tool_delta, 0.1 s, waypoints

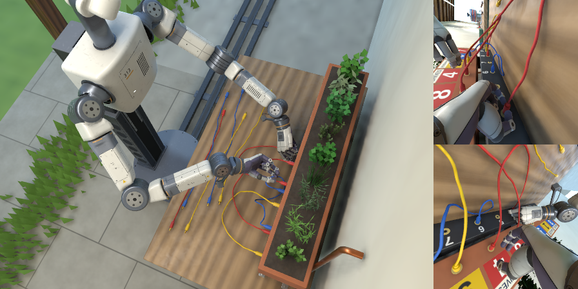R 89 1250 443, 87 16 -47, 32 54 78, 26, tips 15 26 124, 24 67 125, 6 68 125, -10 40 66, -21 39 60. L 195 1391 592, 64 71 -29, 42 0 91, 7, tips 20 -31 107, 18 -61 108, 7 -45 63, -10 -43 56, -22 -42 51. Base. Camera 1422, -9 90 42, 99 10 0

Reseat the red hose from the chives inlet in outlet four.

R500500500500499500501t500499500i499501500m500500500r500500500l500500500 L500500497500500499511t498507500i498491499m500502507r500500503l501501503 B500500500
